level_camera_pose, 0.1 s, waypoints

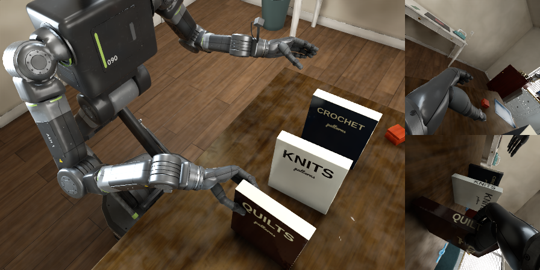R 74 716 390, 68 45 -57, 62 5 79, 27, tips 14 21 124, 16 63 125, 4 63 125, -13 62 122, -27 61 109. L 311 645 878, 76 24 -60, -61 0 -79, 91, tips 15 7 125, 21 -100 126, 4 -100 126, -13 -100 121, -28 -100 105. Camera 887, -4 76 65, 100 5 0
R518679347568545443562505579027t500500500i500500500m500500500r500500500l500500500 L578661470576524440439500421091t500500500i500500500m500500500r500500500l500500500

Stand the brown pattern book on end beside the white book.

R520678346569545443562505579013t500545480i503474489m501488495r500495498l500498500 L578661470577524440438500421091
